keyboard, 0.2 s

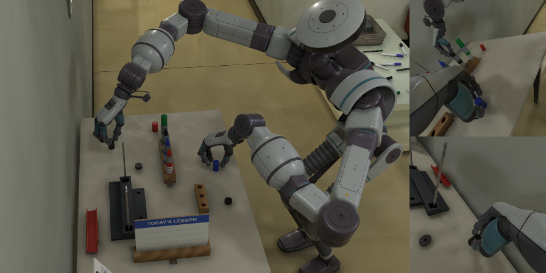R -305 1297 1609, -1 100 0, -79 -1 -61, 12, tips 22 41 152, 34 72 154, 9 74 154. L 95 1342 1546, -1 100 0, 93 1 -36, 30, tips 21 -33 154, 34 -83 155, 9 -83 155. Base. Camera 1384, 2 62 78, 100 -4 0

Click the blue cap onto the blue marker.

R> d40 r23 s1 q3 x12 L> a1 f2 x10 thumb 0 -2 0 index 0 3 0 middle 0 3 0
